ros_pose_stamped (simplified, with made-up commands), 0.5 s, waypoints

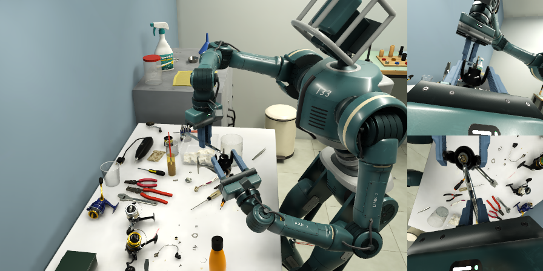R 466 -7 1023, 0 -1 -100, 89 45 -1, 12. L 426 71 1009, 22 -88 43, -97 -20 9, 56. Base. Camera 691 967 1609, -19 -85 -49, -97 23 -2
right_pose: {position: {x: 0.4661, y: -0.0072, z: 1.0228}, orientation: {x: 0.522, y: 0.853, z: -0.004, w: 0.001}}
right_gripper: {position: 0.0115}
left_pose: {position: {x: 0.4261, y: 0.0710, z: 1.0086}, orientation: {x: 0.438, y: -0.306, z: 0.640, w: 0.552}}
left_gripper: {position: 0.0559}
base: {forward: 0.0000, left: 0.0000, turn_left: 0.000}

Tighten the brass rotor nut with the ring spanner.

right_pose: {position: {x: 0.3792, y: -0.0006, z: 1.0248}, orientation: {x: 0.889, y: 0.457, z: -0.017, w: -0.004}}
right_gripper: {position: 0.0000}
left_pose: {position: {x: 0.4244, y: 0.0709, z: 1.0084}, orientation: {x: 0.437, y: -0.306, z: 0.641, w: 0.552}}
left_gripper: {position: 0.0464}
base: {forward: 0.0001, left: 0.0000, turn_left: 0.000}
